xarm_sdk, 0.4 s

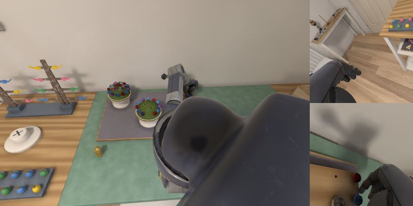R 238 -786 50, -34 1 -94, -4 -100 0, 17, tips 15 24 124, 15 69 126, 7 44 74, -9 40 66, -22 39 59. L 422 442 294, 0 0 -100, -100 0 0, 96, tips 15 12 123, 21 -106 124, 4 -106 125, -13 -107 122, -28 -104 102. Base. Head -60 43. Camera 74 -72 638, 36 -63 -68, -87 -50 0
right.set_servo_cartesian([237.8, -786.5, 49.7, 179.9, 19.8, -2.5])
right.set_gripper_position(150)
right.move_thumb(15.1, 24.3, 124.5)
right.move_index(15.3, 69.0, 125.5)
right.move_middle(6.6, 43.6, 74.1)
right.move_ring(-9.5, 40.3, 66.2)
right.move_little(-21.5, 39.4, 59.3)
left.set_servo_cartesian([422.2, 442.1, 294.4, 179.9, -0.1, -90.0])
left.set_gripper_position(850)
left.move_thumb(15.1, 12.0, 123.1)
left.move_index(21.1, -105.7, 124.2)
left.move_middle(4.0, -106.2, 125.3)
left.move_ring(-12.5, -106.9, 121.5)
left.move_little(-28.1, -104.4, 102.2)
base.move(0.0, 0.0, 0.0)
head.move(-60.2, 43.0)

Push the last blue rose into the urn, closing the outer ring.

right.set_servo_cartesian([237.3, -786.6, 49.8, 179.9, 19.8, -2.6])
right.set_gripper_position(74)
right.move_thumb(15.1, 30.3, 124.5)
right.move_index(15.3, 64.0, 125.5)
right.move_middle(6.5, 43.5, 74.1)
right.move_ring(-9.5, 40.3, 65.9)
right.move_little(-21.4, 39.4, 59.4)
left.set_servo_cartesian([422.1, 442.1, 294.4, 179.8, -0.2, -90.0])
base.move(-0.2, -0.1, 0.0)
head.move(-60.0, 43.1)
